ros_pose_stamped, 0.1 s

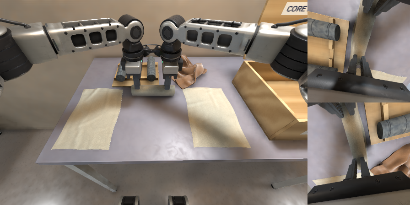R 515 -55 55, 0 0 -100, 100 -1 0, 12. L 516 66 55, 0 0 -100, -100 1 0, 12. Base. Head 0 49. Camera 117 0 398, 66 0 -75, 0 -100 0
right_pose: {position: {x: 0.5149, y: -0.0553, z: 0.0550}, orientation: {x: 0.709, y: 0.705, z: 0.001, w: 0.000}}
right_gripper: {position: 0.0119}
left_pose: {position: {x: 0.5162, y: 0.0658, z: 0.0554}, orientation: {x: 0.703, y: -0.711, z: -0.001, w: 0.000}}
left_gripper: {position: 0.0120}
base: {forward: 0.0000, left: 0.0000, turn_left: 0.000}
head: {pan: -0.002, tilt: 0.850}

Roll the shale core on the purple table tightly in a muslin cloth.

right_pose: {position: {x: 0.5239, y: -0.0553, z: 0.0530}, orientation: {x: 0.709, y: 0.705, z: 0.000, w: -0.001}}
left_pose: {position: {x: 0.5252, y: 0.0658, z: 0.0524}, orientation: {x: 0.703, y: -0.711, z: -0.002, w: 0.001}}
